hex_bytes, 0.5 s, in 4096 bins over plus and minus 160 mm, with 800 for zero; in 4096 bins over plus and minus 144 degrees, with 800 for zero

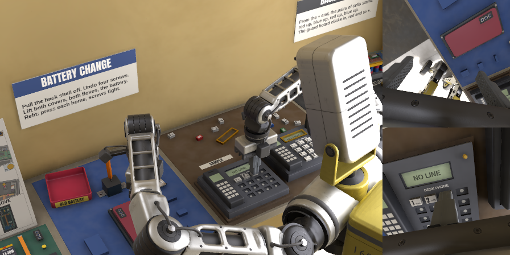R 161 1188 1374, -1 100 1, 87 0 50, 0. L -126 1048 1115, 0 100 1, 23 0 97, 110. Base. Camera 1235, -1 60 80, 100 1 0

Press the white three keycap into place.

85E823661803801804B0D800800800800800800000800800800
